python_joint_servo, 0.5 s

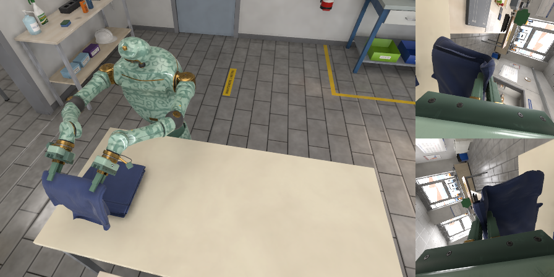R joints 106 10 -69 54 48 -65 -24, 846 -103 284, 93 2 -38, -38 0 -93, 11. L joints 105 10 -66 51 54 -56 -36, 851 85 279, 91 -17 -38, 38 -2 92, 8. Torso joints 195. Base. Camera 1216 640 1106, -64 -17 -75, -22 97 -3
right.servo_j([1.842, 0.179, -1.198, 0.939, 0.845, -1.139, -0.411])
right.gripper.move(0.011)
left.servo_j([1.826, 0.177, -1.161, 0.889, 0.939, -0.977, -0.620])
left.gripper.move(0.008)
torso.move(0.195)
base.move(0.000, 0.000, 0.000)

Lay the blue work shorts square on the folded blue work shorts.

right.servo_j([1.765, 0.267, -1.195, 1.165, 0.831, -1.260, -0.280])
right.gripper.move(0.005)
left.servo_j([1.747, 0.273, -1.163, 1.128, 0.903, -1.092, -0.467])
left.gripper.move(0.006)
